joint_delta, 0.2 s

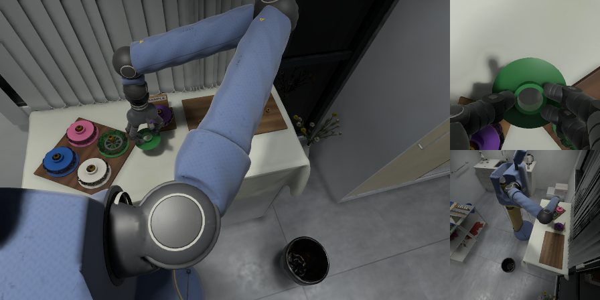R joints 100 34 -114 126 -69 -4 68, 575 -112 1018, -1 3 -100, -38 92 3, 34, tips 0 -24 176, 15 33 178, -15 32 177. Torso joints 849. Base. Camera -48 -267 1908, 50 -14 -86, -16 -99 7

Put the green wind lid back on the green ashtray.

R500433520465496522536485t500508497i500493498m500494499 B500500500
